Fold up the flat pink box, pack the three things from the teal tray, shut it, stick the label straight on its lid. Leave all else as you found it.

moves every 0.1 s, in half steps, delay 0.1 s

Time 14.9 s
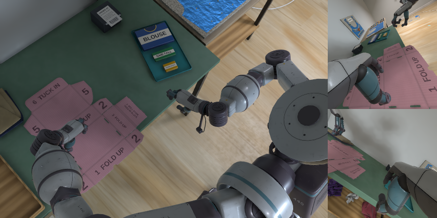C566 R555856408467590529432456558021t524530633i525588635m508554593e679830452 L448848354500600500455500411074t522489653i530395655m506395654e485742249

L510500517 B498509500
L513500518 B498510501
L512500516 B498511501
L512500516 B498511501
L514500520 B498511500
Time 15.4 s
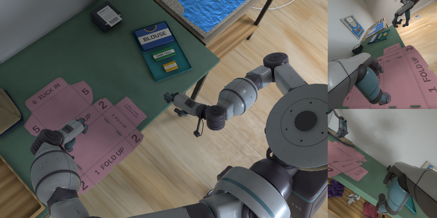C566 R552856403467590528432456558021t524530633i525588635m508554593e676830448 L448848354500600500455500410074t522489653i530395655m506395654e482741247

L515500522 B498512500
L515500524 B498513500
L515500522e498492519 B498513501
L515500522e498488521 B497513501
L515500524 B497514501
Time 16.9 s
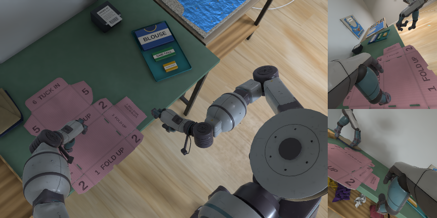C566 R538856383467590528431456558021t524530633i525588635m508554593e661830429 L448848354500600500455500411074t522489653i530395655m506395654e467737242

L520500528e501488526 B497517501
L520500528 B497517501
L521500530 B497517501
L521500530 B497517501
L521500530 B497517500
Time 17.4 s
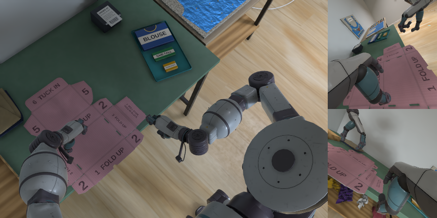C566 R532856375467590528431456558021t524530633i525588635m508554593e655830421 L448848354500600500456500410074t522489653i530395655m506395654e461735241

L521500530 B497517500
L521500530 B497517501
L520500528 B497517501
L520500528 B497517501
L521500530e503492530 B497517501
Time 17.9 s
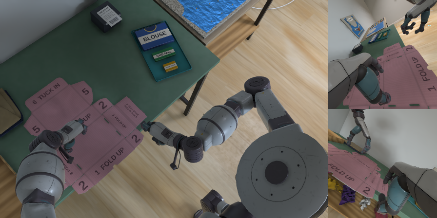C566 R526856367467590528431456557021t524530633i525588635m508554593e649830413 L448848354500600500456500410074t522489653i530395655m506395654e456734240

L521500530e504490531 B497517501
L520498528 B497517500
L519500527500502500500 B497516500
L517500527 B497516501
L518500529 B497516501
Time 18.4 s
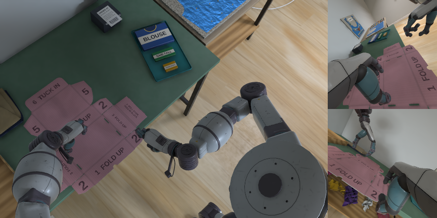C566 R521856359467590528431456557021t524530633i525588635m508554593e644830406 L448848354500600500455500410074t522489653i530395655m506395654e452732240

L519500527 B497515501
L518502525 B497515501
L518502525 B497515500
L518500525 B497515500
L518498525e505494526 B497514501
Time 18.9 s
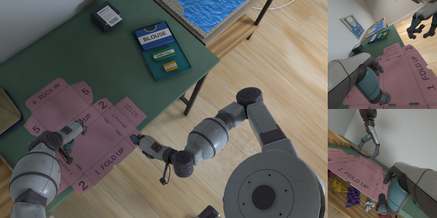C566 R516856352466590528431456557021t524530633i525588635m508554593e639830398 L447848353500600500455500411074t522489653i530395655m506395654e448732239

L515498524e505494526 B498513501
L515500524e506494522 B498513500
L515500524e504500522 B498513500
L514502520e505498520 B498512501
L511498519 B498511501
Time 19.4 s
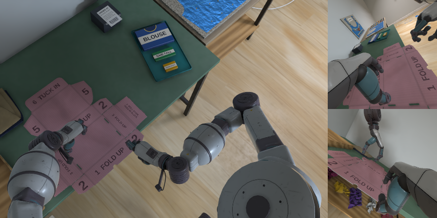C566 R511856345466590528430456557021t524530633i525588635m508554593e634830392 L448848354500600499455499410074t522489653i530395655m506395654e445731239

L514500520 B498511500
L514500520 B498511500
L512500516 B498510501
L511500515e498510505 B498509501
L511500515e496516500 B498509500
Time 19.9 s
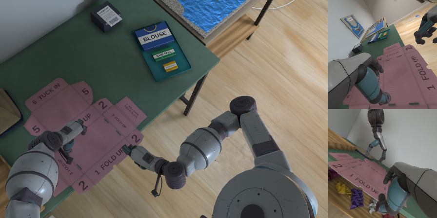C566 R508856340466590528430456557021t524530633i525588635m508554593e630830387 L447848353500600500456500410074t522489653i530395655m506395654e442730239

L509500516e496516502 B498508500
L510502513e498512505 B499508500
L508498512e499508503 B499507500
L508500512e498512505 B499506500
L508504507e497514503 B499505501
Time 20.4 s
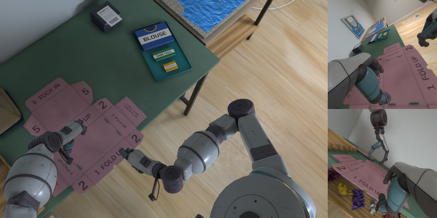C566 R505856336466590528430456557021t524530633i525588635m508554593e628830384 L447847353500600500456500410074t522489653i530395655m506395654e439734236

L505494511e499506503 B499505501
L505502506e496514502 B499504500
L505500506e497510499 B499504500
L503502505e499506503
L503504503e499506503 B500502500
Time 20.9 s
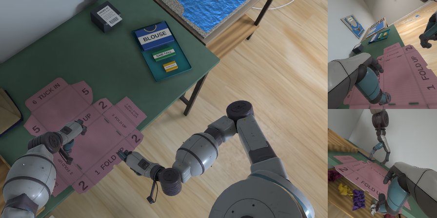C566 R503855334466590528430456557021t524530633i525588635m508554593e626829382 L447847353500600500456500410074t522489653i530395655m506395654e437736234

hold
hold
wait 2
B500499500
B500494500
B500486500
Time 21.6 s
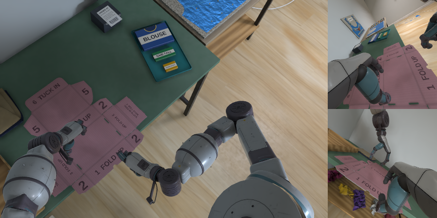C566 R503856334466590528430456557021t524530633i525588635m508554593e626830381 L447848353500600500456500410074t522489653i530395655m506395654e437737234

B500479500
B500473500
B500471500
B500471500
B500475500
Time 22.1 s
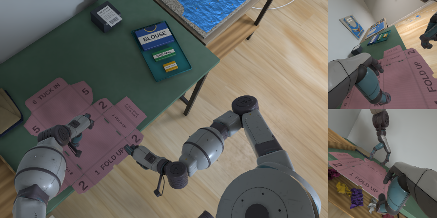C566 R511856342466590528430456557021t524530633i525588635m508554593e634830389 L455848362500600500456500410074t522489653i530395655m506395654e445737242

B500482501
B500490500
hold
hold
hold
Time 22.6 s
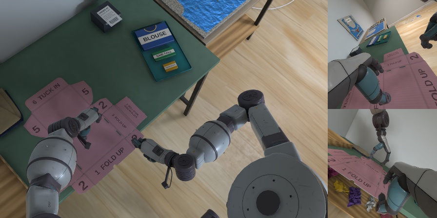C566 R518856348466590528430456557021t524530633i525588635m508554593e640830396 L462848368500600500456499410074t522489653i530395655m506395654e451737249

hold
hold
hold
L499500498
L494498496
